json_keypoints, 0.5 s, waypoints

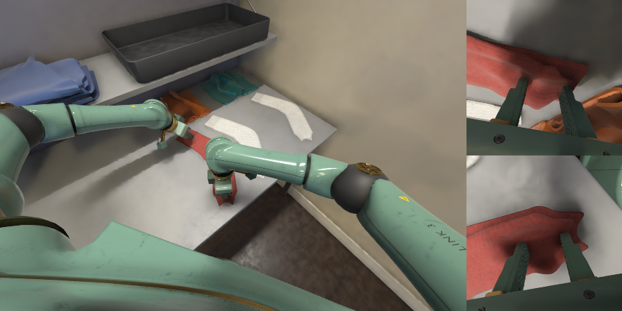R 361 125 17, 0 1 -100, -93 -37 0, 40. L 555 363 19, 46 -11 -88, 22 98 0, 40. Base. Head 17 54. Camera 136 22 562, 56 17 -81, 30 -95 0
{"right": {"points": [361.0, 123.7, 137.3, 388.5, 135.8, 17.3, 332.8, 113.4, 17.3]}, "left": {"points": [499.7, 376.0, 125.4, 561.2, 392.6, 19.4, 548.0, 334.0, 19.6]}, "base": [0.0, 0.0, 0.000], "head": [0.302, 0.950]}

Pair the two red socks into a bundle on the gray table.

{"right": {"points": [361.0, 123.9, 177.3, 388.4, 135.9, 57.2, 332.8, 113.3, 57.3]}, "left": {"points": [501.0, 374.7, 143.7, 562.0, 390.6, 37.3, 548.3, 332.2, 37.6]}, "base": [-0.2, 0.1, 0.000], "head": [0.290, 0.947]}
